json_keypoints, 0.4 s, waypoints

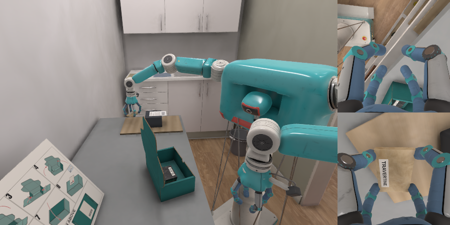R 409 -703 878, 1 0 -100, 14 99 1, 70, tips 0 -41 123, 44 0 123, 0 43 123, -42 0 123. L 447 214 938, 0 1 -100, 63 77 1, 36, tips 0 25 123, 24 0 123, 0 -25 123, -25 0 123. Base. Camera 838 394 1374, -51 -76 -40, -83 56 -1
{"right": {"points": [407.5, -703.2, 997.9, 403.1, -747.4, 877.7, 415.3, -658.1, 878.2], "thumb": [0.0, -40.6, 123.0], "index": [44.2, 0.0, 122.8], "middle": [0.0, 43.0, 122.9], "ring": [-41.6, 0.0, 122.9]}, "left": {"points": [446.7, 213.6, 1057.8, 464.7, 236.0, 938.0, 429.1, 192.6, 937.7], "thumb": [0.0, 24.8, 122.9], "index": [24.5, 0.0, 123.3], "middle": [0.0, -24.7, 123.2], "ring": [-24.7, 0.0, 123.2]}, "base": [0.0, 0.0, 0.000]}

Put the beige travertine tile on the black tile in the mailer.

{"right": {"points": [407.4, -703.3, 1035.2, 403.9, -740.1, 915.0, 414.1, -665.3, 915.5], "thumb": [0.0, -23.7, 119.1], "index": [17.2, 1.0, 116.6], "middle": [0.0, 15.0, 115.9], "ring": [-13.6, 1.0, 115.9]}, "left": {"points": [447.2, 213.5, 1057.5, 465.2, 235.9, 937.6, 429.4, 192.3, 937.3], "thumb": [0.0, 25.0, 123.0], "index": [24.8, 0.0, 123.4], "middle": [0.0, -25.0, 123.3], "ring": [-25.1, 0.0, 123.3]}}
